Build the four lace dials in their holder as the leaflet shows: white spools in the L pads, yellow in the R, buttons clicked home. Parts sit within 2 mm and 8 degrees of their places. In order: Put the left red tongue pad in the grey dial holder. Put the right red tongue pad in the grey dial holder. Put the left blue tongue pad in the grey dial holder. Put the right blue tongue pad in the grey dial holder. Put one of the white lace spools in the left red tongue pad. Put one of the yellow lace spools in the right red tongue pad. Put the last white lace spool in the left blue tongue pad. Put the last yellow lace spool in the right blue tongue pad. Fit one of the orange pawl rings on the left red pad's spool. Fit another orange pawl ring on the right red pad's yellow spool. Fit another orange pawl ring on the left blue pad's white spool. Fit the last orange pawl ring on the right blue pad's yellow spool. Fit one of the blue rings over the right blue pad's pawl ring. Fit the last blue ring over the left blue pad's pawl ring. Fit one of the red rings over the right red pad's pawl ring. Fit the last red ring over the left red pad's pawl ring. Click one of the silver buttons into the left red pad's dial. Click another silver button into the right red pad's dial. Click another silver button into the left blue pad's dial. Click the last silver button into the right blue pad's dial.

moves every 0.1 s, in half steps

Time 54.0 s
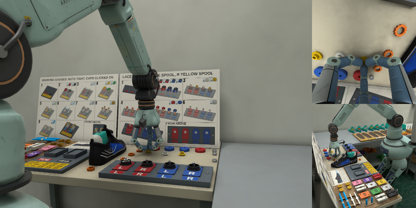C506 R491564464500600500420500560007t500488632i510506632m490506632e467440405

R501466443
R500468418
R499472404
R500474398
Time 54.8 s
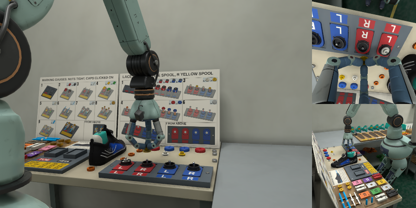C506 R491552427500600501420500560007t500488632i510506632m490506632e465418384

R499506465
R501514485
R502514498498500500500
hold
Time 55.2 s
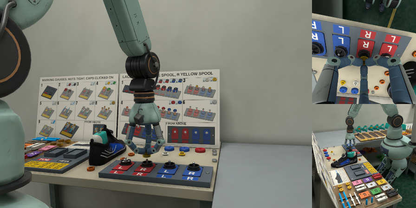C506 R491554423500600500420500560007t500488632i510506632m490506632e466418383

hold
hold
R500502500
R500504500
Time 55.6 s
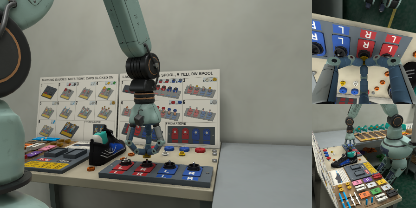C506 R491555423500600500420500560007t500488632i510506632m490506632e466418384

R500508500
R500510500
R500512500
R500512500
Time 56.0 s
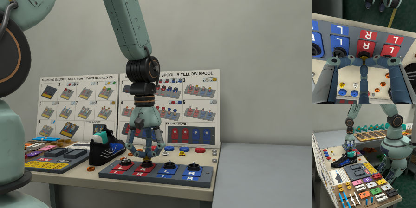C506 R491557423500600500420500560007t500488632i510506632m490506632e467419385

R498512500
R498510500
R500510500
R502510500
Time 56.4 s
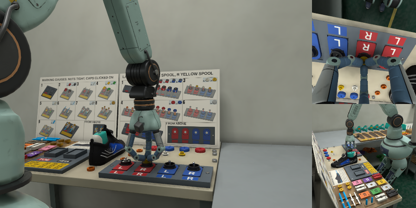C506 R491559423500600500420500560007t500488632i510506632m490506632e467421386

R500508500
R500504500
hold
R500500500
hold
Ri495497496m506496495
Rt500502499i497498499m503498498
